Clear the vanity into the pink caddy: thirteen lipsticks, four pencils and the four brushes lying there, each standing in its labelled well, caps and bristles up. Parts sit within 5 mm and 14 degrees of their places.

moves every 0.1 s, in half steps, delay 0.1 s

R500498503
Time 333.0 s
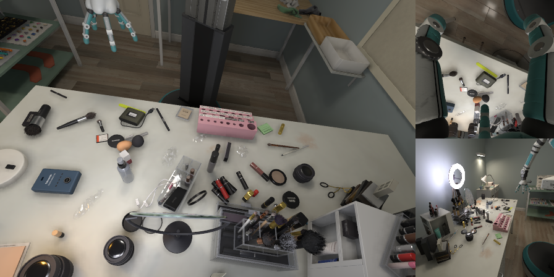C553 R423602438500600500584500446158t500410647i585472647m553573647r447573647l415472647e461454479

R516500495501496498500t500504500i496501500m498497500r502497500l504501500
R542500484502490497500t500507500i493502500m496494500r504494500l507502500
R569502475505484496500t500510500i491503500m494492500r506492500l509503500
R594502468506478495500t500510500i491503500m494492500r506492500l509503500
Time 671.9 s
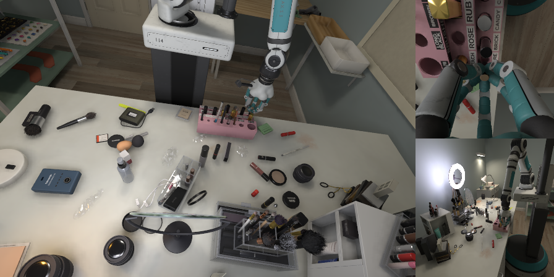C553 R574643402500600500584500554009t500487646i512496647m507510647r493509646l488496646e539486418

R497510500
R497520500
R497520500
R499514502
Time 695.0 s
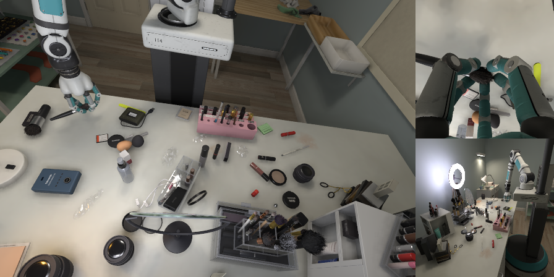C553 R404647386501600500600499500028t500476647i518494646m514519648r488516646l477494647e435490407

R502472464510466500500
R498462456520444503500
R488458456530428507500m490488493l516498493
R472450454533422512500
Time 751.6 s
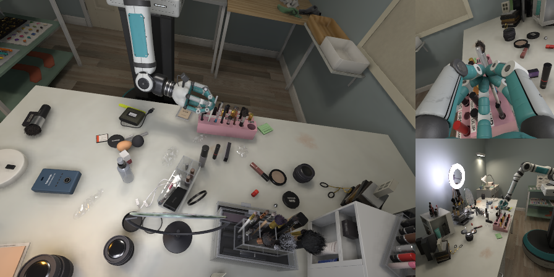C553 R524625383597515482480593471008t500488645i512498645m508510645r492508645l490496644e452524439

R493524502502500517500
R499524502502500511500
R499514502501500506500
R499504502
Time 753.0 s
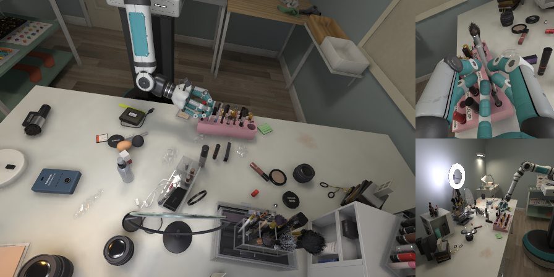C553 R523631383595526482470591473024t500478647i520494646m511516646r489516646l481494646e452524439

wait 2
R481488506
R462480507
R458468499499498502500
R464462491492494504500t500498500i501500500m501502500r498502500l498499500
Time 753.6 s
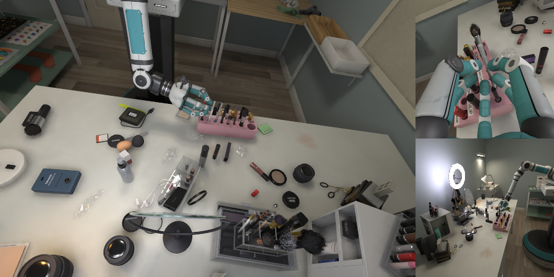C553 R520629383595526482470591473024t500480647i520494647m512516646r489516646l481494647e450521439

R477464488471484516500i502499500m502502500
R486472489447474527500
R488476489433466532500
R487478488428462536500
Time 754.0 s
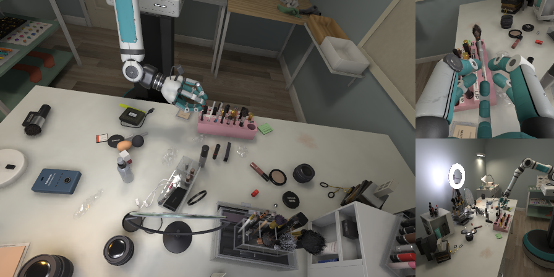C553 R514623381593534486464579450028t500478647i521493646m513518646r487518646l479493647e446514442

R485478486427460537500
R484480485428458536500
R482480484429456534500
R480480483431454535500
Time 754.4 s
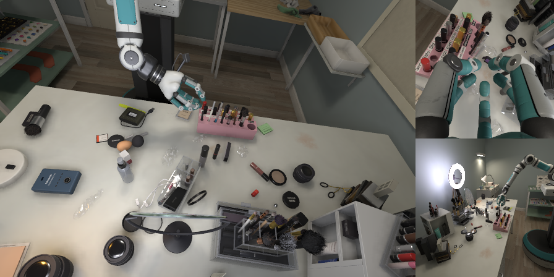C553 R511619378585552489472528408029t500478647i522493647m513518647r487518646l479493647e445506446

R480484487434450538500
R480486490437446537500
R482490491440444537500
R484494495441442538500
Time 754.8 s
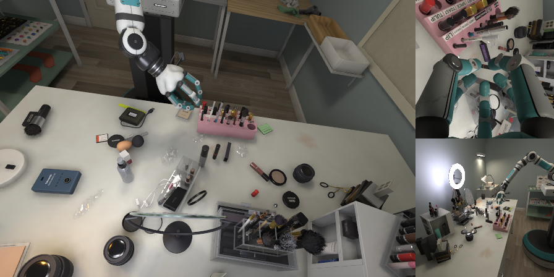C553 R506616374572568489509474404029t500478647i522493647m513518647r487518646l479493647e446500451

R484496498446438539500
R484500501450436540500
R486500499453434540500
R487502500456432539500
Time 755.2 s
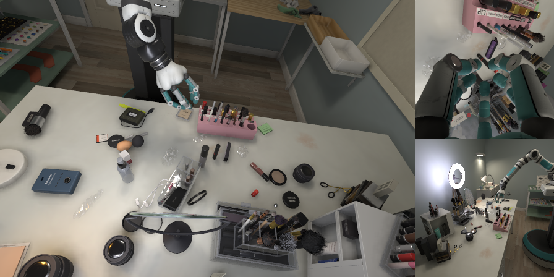C553 R503616373556582487560449438029t500478647i522493647m513518647r487518646l479493647e448496454

R490504500457430540500
R493504500460428540500
R496502499463428540500
R498502499464428541500
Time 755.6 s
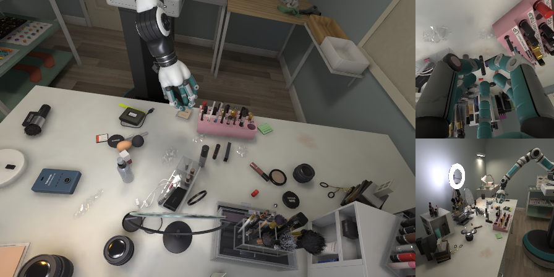C553 R500618372537591483592462498029t500478647i522493647m513518647r487518646l479493647e452495457

R502502497467426540500
R508502493467424540500
R514498491468424539500
R523494490471426538500
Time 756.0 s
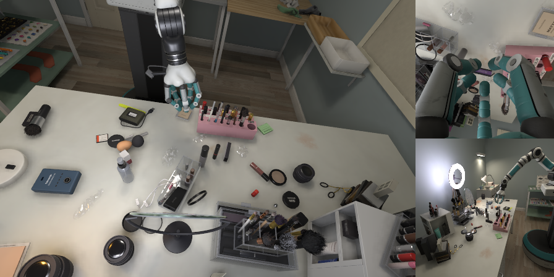C553 R501619371520595475583497556029t500478647i522493647m513518647r487518646l479493647e457494459

R532490487471426538500
R540488483471424538500
R554486481470424537500
R570486480471428536500
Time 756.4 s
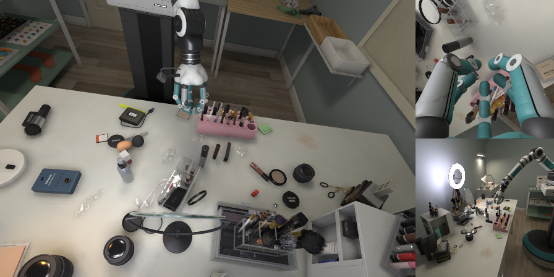C553 R508617367511592463534532589029t500478647i522493647m513518647r487518646l479493647e463496460

R587492481478444529500
R594496481486462519500
R577502488491482508500
R552502494
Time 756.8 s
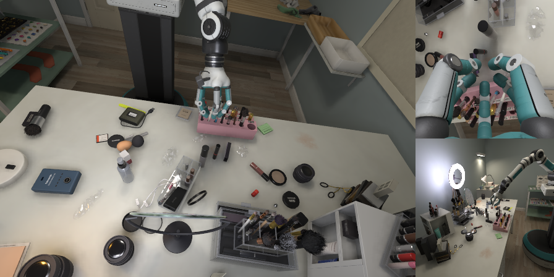C553 R526616362510587452485549586029t500478647i522493647m513518647r487518646l479493647e473502460

R524500498
hold
hold
hold
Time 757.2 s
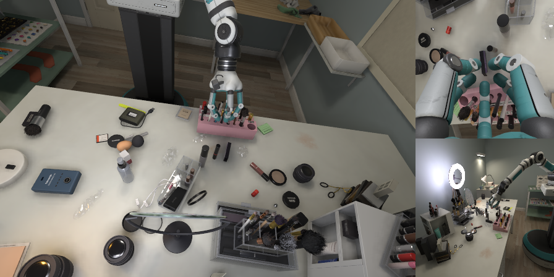C553 R534617361510586451483550585029t500478647i522493647m513518647r487518646l479493647e476506460

R494512488502500501500
R490530473502500504500
R491556466
R493572470498500499500
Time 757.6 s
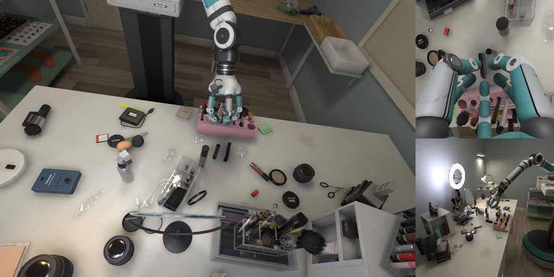C553 R533620357509587452482549585029t500478647i522493647m513518647r487518646l479493647e477510457

R496572479
R498560486500498497500
R502548487
R502540484
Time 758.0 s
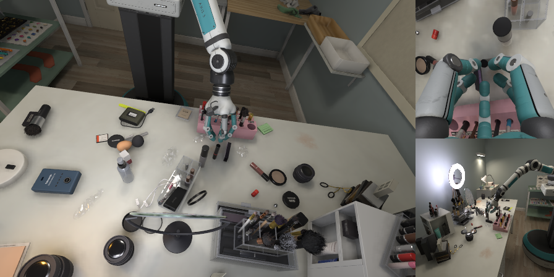C553 R532636352510587452482549585029t500478647i522493647m513518647r487518646l479493647e478523451

R502534484
R501528488
R499514494
hold
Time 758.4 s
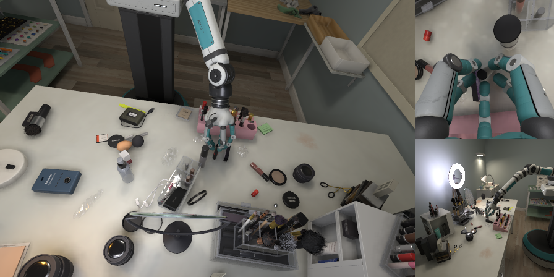C553 R533644348510587452482549585029t500478647i522493647m513518647r487518646l479493647e479532449

hold
Rt500502500i499501500m499499500r501499500l502501500
Rt500505500i495502500m497496500r503497500l505502500
Rt500505500
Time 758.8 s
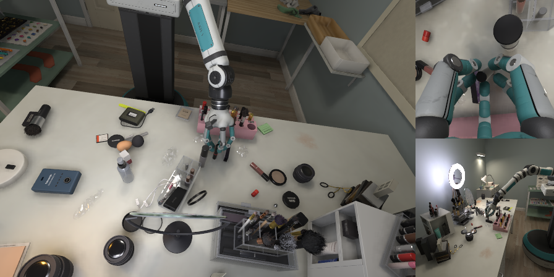C553 R533645348510587452482549585027t500479647i521493647m513518647r487518646l479493647e479533448

Rt500505500i495502500m497496500r503497500l505502500
Rt500505500i495502500m497496500r502496500l505502500
Rt500505500i495502500m497496500r502496500l505502500
Rt500501499i495502499m500500499r503496500l506502499
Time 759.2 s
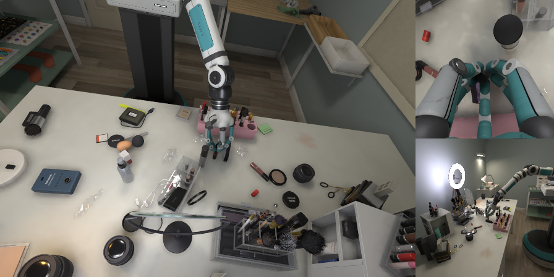C553 R533645348510587452482549585017t500484647i515495647m510514647r490514647l485495647e479533448

Rt500500499i494502500m500500499r500500499l501500499
Rt500506497i494501497m495494496r504495497l506502496
Rt500511495i489503493m491488493r507491493l512504493
R499498502t500513493i485504489m489485491r510486491l517505490
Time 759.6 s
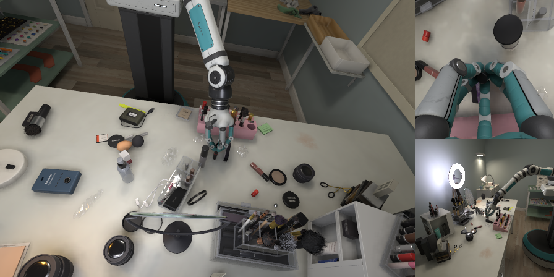C553 R533645348510587452482549585015t500486647i513496647m510513646r490513647l486496647e479533448

Rt500511494m490487491
Rr510487491l515505491
Rm490487491l515506491
hold
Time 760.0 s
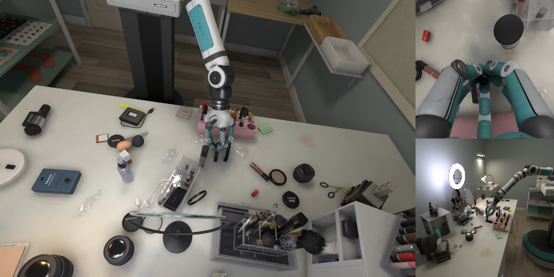C553 R533645348510587452482549585012t500488646i512497646m509512647r491512646l488496646e479533448

hold
hold
R499496502
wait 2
R498496503
Rt500509495m489488491r510487490l514507491
hold
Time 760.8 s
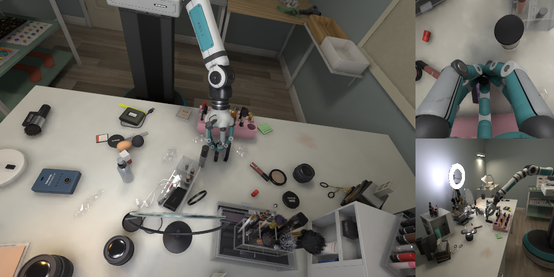C553 R533645348510587452482549585012t500488646i512497646m509512647r491513646l488496646e479533448

R499494502
R499482504
R496462509
R492438517
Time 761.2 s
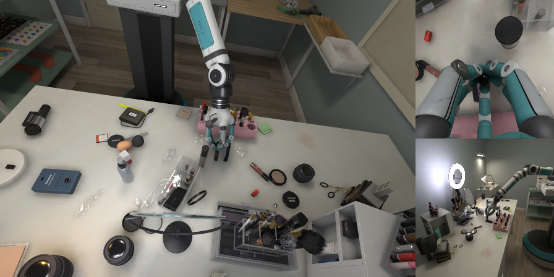C553 R533642348510587452482549585012t500488646i512497646m509512647r491512646l488496646e479532449

R492418524
R486398535501502498500
R481386546502504497500
R478386556506512492500
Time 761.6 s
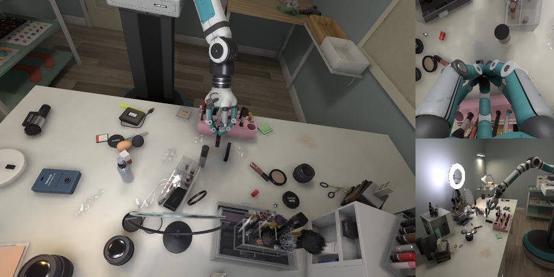C553 R531623354511587452484550585012t500488646i512497646m509512647r491512646l488496646e477515454

R475392566508524486500
R474402578512534481500
R474414588516538482500
R483438602522538491500t500508496m488488491r511486490l514508491
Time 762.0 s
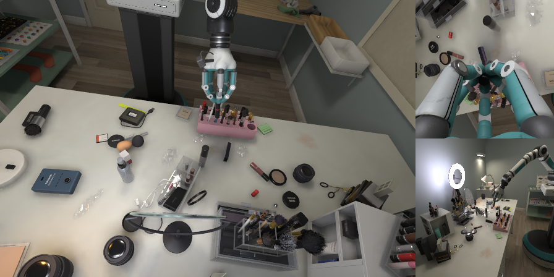C553 R526601369512589455506544589012t500488646i512497646m509512647r491512646l488496646e469493466

R492464614524536501500
R502496607522528511500
R508524589518520519500
R515558566513514520500
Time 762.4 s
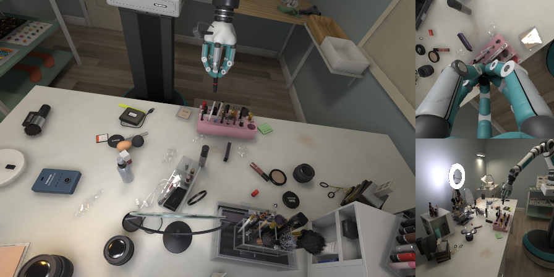C553 R524596392500595467527531591012t500488646i512497646m509512647r491513646l487496646e467483478

R517588548508510513500
R516604532505504506500
R513604522
R510588517
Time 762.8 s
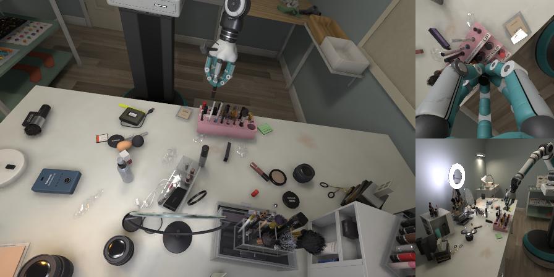C553 R528616402490596473529529591012t500488646i512497646m509512647r491513646l487497646e476491476

R505566514
R502550511
R500542507i486503492m487488490r511486489
R499524504
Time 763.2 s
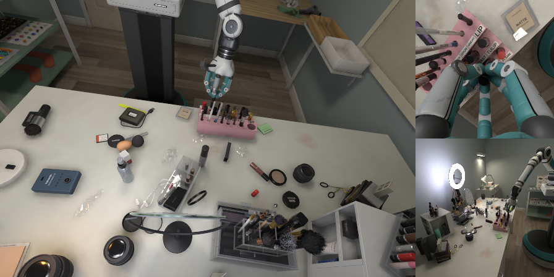C553 R529631404490596473529529591012t500488646i512497646m509512647r491513646l487497646e482499472

hold
R498498503
hold
R499498502
hold
R499502502
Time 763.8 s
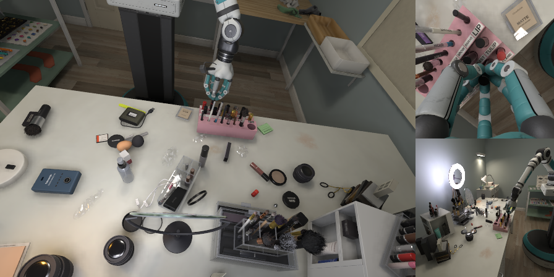C553 R529633404490596473529529591012t500488646i512497646m509512647r491513646l487496646e483501471

R499514502503502500500
R499520502506502499500
R497518500
R497516500
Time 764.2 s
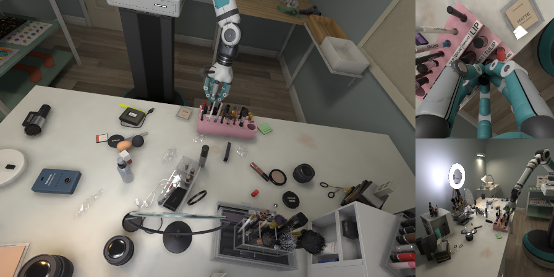C553 R529637404490596476530526592012t500488646i512497646m509512647r491513646l487496646e484503469

R499516502t500507497
R499516502
R499518502
R499516502
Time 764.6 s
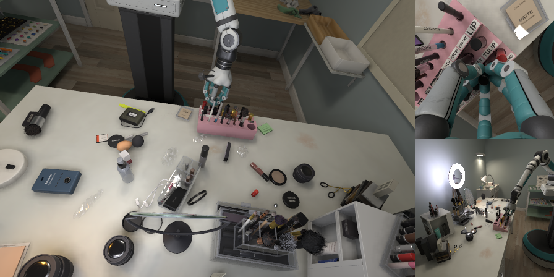C553 R529641404490596476530526592012t500488647i512497646m509512647r491512646l487496646e485505468

R499510502
R498504503
hold
hold
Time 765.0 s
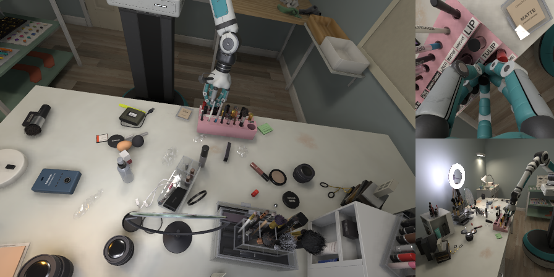C553 R529644404490596476530526592012t500488647i512497646m509512647r491512646l487496646e486507467

hold
Rt500504498i492502496m492493495r506492494l508504495
Rt500501500i499500500m499499500r501499500l501500500
Rt500499500i501500500m500501500r500501500l499500500
hold
Rt500499499i501500499m500501499r500500499l499500499
Ri501499499m500501499r500500499
Rt500495500i504498500m502504500r497503500l496499500
Rt500495500i504498500m503504500r497504500l495499500
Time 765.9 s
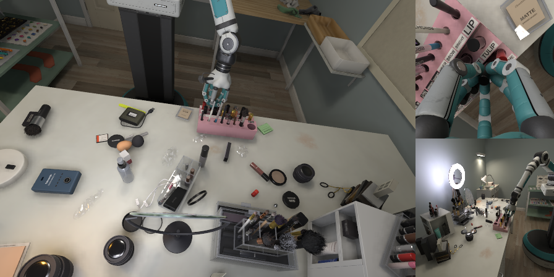C553 R529644404490596476530526592017t500485646i515496646m510514647r490514646l485495646e486507467

Rm502502500l497499500
Rm500499500r499501500
Rm499499500r501499500
hold
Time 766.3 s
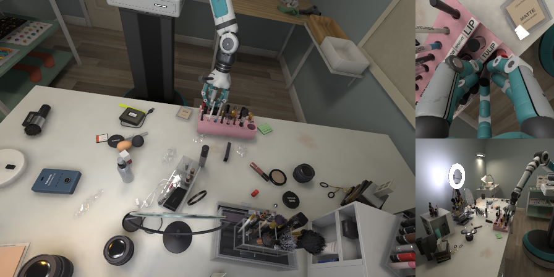C553 R529644404490596476530526592025t500481646i518494646m512516647r487517646l482494646e486507467

hold
R499478504r501499500
R502462511
R504462525
R504474538
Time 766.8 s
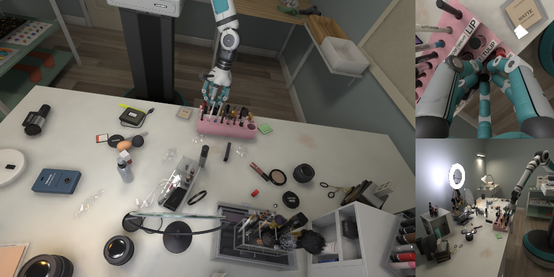C553 R530640405490596476530526592023t500481646i518494646m512516647r488516646l482494646e485504469

R502488544
R500498543
R498502529
R499500512
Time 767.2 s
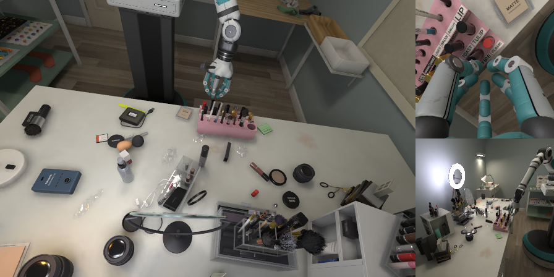C553 R530637414490596475530526592023t500481646i518494646m512516647r489516646l482494646e485500474

hold
hold
Rt500499500i501499501l499499501
Rt500490504i513495505m506508504r494508504l487495505
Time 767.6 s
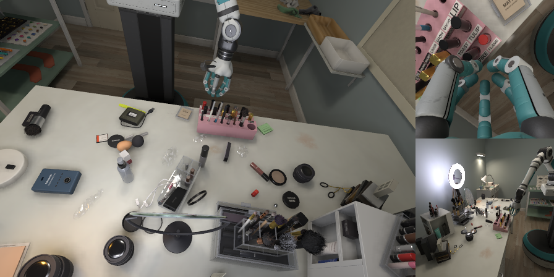C553 R530637415490596476530526592023t500480646i519494646m512516647r489516646l482494646e485500474

Rt500467507i536488508m519526507r480527507l454485507
Rt500447504i572477495m529540505r470541505l433478498
Rt500447497i572477485m534547496r466547496l426476481
Rt500462494i552483481m525534493r475534493
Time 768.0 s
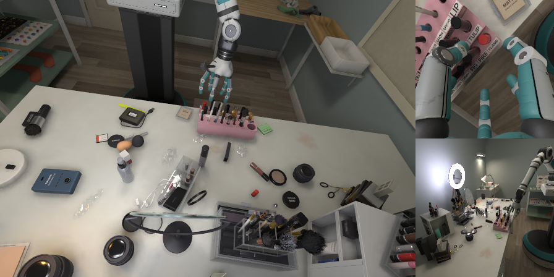C553 R530637415490596476530526592102t500438653i569478652m533546654r466547654l430477652e485500474

Rt500479494i525492486m514519493l476492486
Rt500492497i511496492r495507497l488496491
Ri505498496l492497493
R495496504t500503499i507498493m500500499r501499499
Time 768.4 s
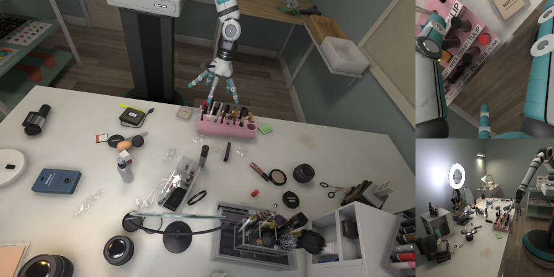C553 R530637415490596476530526592158t500410647i606465635m552572647r447572647l391464633e485500474

R475484506t500506500m497496500r503496500
R452472511500502500500t500509500m495494500r504494500
R429468511500510497500t500510500m494492500r505493500
R412470504498522496500t500510500m494492500r506492500
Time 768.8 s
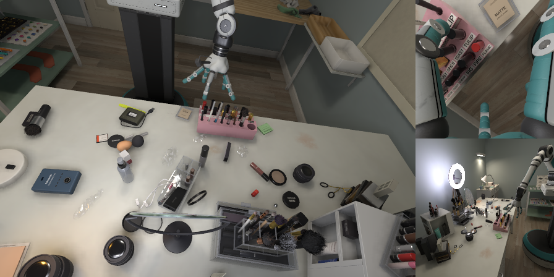C553 R523633416490596476532526591149t500418647i609465633m548567647r451567647l390464632e482496475

R399478484499546492500t500507500m494492500r506492500
R391488465500570487500t500505500m494492500r506492500
R389496454498584486500t500505500m494491500r506491500
R392502451498590486500t500506500m494491500r506491500
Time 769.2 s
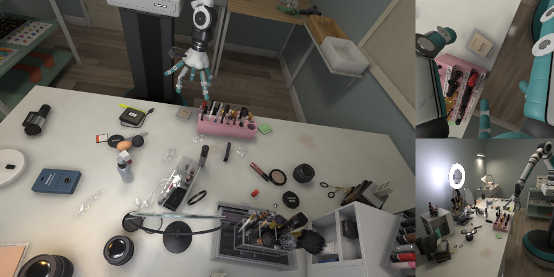C553 R501630411488597479568523570126t500428647i609465633m541557647r459557647l390464632e470488474

R396504452497592488500t500507500m493491500r506491500
R399506454496590489500t500508500m493491500r506492500
R401506458494590488500t500508500m494491500r507491500
R400508460494590488500t500508500m497496500r503497500
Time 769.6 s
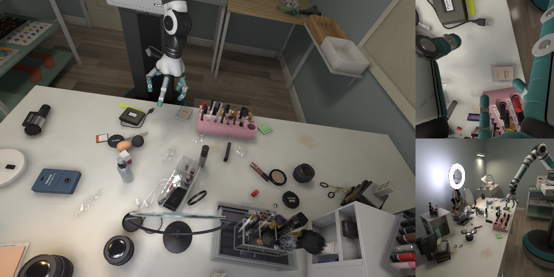C553 R475632399487598487599513499099t500438647i609465633m532545647r467545647l390464632e457489464

R400508463496590489500t500508500m498497500r503496500
R402510464494592491500t500508500
R404510465493592492500t500504500
R405508466493590492500m499498500
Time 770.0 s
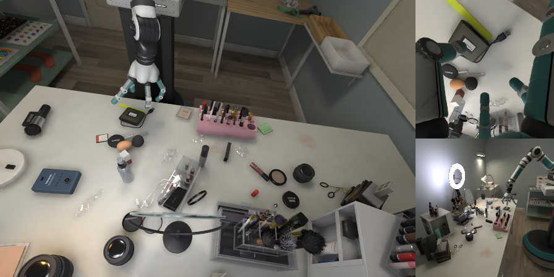C553 R456634392487599492581506441089t500447647i609465633m531542647r469542647l390464632e449491459

R408508469493590492500t500505499i503499497m497495499r503495499l498500498
R410508467493592492500t500502500i504498496m499499500r501499500l497499497
R411510468494592495500m500501500r500501500l497500498
R413510469494592495500m501502500r499502500
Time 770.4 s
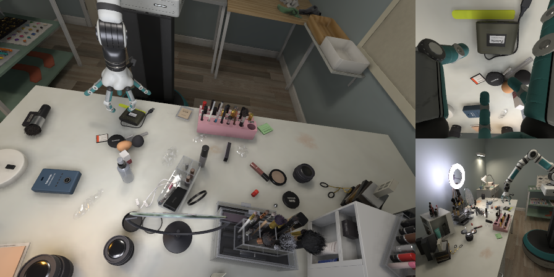C553 R436636384489599496523499403083t500450647i609464633m529540647r471540647l391464633e438496453

R416510469494590495500l497499497
R417508467492590497500i504499496
R418510469494592498500
R421510468494592498500
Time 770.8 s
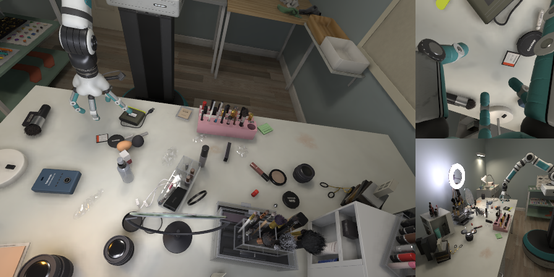C553 R417639376491600499454495411086t500449647i610464631m530541646r470541647l388463630e428502448

R424510468494592498500
R426510469494592498500
R428510469494592501500
R431510468494592501500
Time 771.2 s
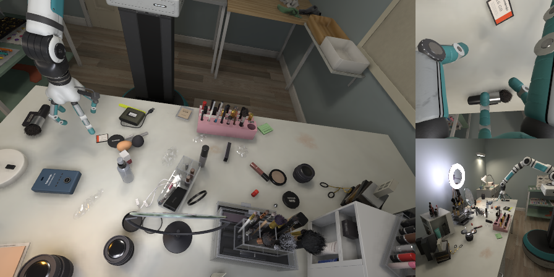C553 R401641369493600502407494464086t500449647i611464631m530541646r470541647l387463629e419510444

R433510469494592501500
R434510471496592502500
R435510473496592502500
R433510479495592504500
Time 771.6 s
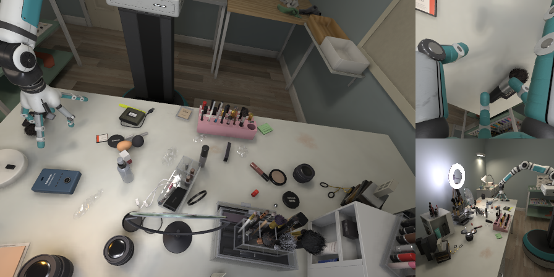C553 R386644362494600504406493534086t500449647i611464631m530541646r470541647l387463629e411521440

R432510484495592504500
R432510487496590502500
R430510493496590502500
R432510497498584503500
